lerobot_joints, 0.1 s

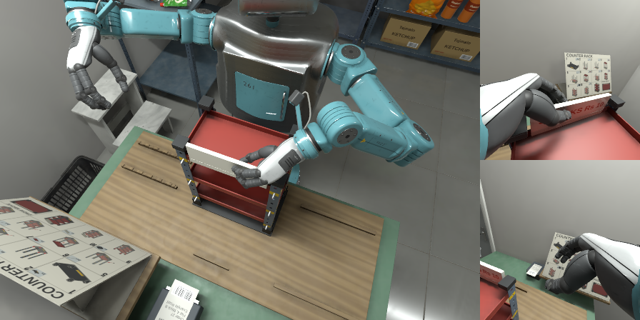R joints 119 51 -60 92 90 -78 57, 542 -199 1328, 18 56 -81, 98 -2 20, 50, tips 15 15 124, 24 79 126, 6 80 125. L joints 95 46 -53 104 85 -65 73, 546 96 1223, -1 -76 -65, -100 4 -3, 11, tips 16 -33 125, 24 -59 125, 5 -58 126. Torso joints 275. Base. Camera 834 218 1785, -46 -20 -86, -39 92 -1
{"right_j1.pos": 118.6, "right_j2.pos": 50.7, "right_j3.pos": -60.1, "right_j4.pos": 92.4, "right_j5.pos": 90.3, "right_j6.pos": -78.0, "right_j7.pos": 56.6, "right_grip.pos": 52, "right_thumb_x.pos": 15.0, "right_thumb_y.pos": 14.9, "right_thumb_z.pos": 124.2, "right_index_x.pos": 24.0, "right_index_y.pos": 79.3, "right_index_z.pos": 125.7, "right_middle_x.pos": 6.2, "right_middle_y.pos": 79.6, "right_middle_z.pos": 125.2, "left_j1.pos": 95.3, "left_j2.pos": 45.7, "left_j3.pos": -53.1, "left_j4.pos": 103.7, "left_j5.pos": 84.6, "left_j6.pos": -65.0, "left_j7.pos": 72.5, "left_grip.pos": 11, "left_thumb_x.pos": 16.4, "left_thumb_y.pos": -32.9, "left_thumb_z.pos": 124.6, "left_index_x.pos": 24.2, "left_index_y.pos": -59.3, "left_index_z.pos": 125.2, "left_middle_x.pos": 5.4, "left_middle_y.pos": -58.5, "left_middle_z.pos": 125.6, "t1.pos": 275.2, "forward.pos": 0.0, "left.pos": 0.0, "turn_left.pos": 0.0}

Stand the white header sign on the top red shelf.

{"right_j1.pos": 118.2, "right_j2.pos": 52.3, "right_j3.pos": -59.3, "right_j4.pos": 92.6, "right_j5.pos": 90.0, "right_j6.pos": -77.2, "right_j7.pos": 56.1, "right_grip.pos": 52, "right_thumb_x.pos": 15.2, "right_thumb_y.pos": 14.6, "right_thumb_z.pos": 124.2, "right_index_x.pos": 24.0, "right_index_y.pos": 79.0, "right_index_z.pos": 125.7, "right_middle_x.pos": 6.1, "right_middle_y.pos": 79.2, "right_middle_z.pos": 125.2, "left_j1.pos": 96.1, "left_j2.pos": 46.6, "left_j3.pos": -51.9, "left_j4.pos": 102.3, "left_j5.pos": 86.8, "left_j6.pos": -66.3, "left_j7.pos": 70.4, "left_grip.pos": 35, "left_thumb_x.pos": 15.4, "left_thumb_y.pos": -19.6, "left_thumb_z.pos": 124.6, "left_index_x.pos": 24.2, "left_index_y.pos": -73.1, "left_index_z.pos": 125.2, "left_middle_x.pos": 5.4, "left_middle_y.pos": -72.9, "left_middle_z.pos": 125.6, "t1.pos": 275.3, "forward.pos": 0.0, "left.pos": 0.0, "turn_left.pos": 0.0}
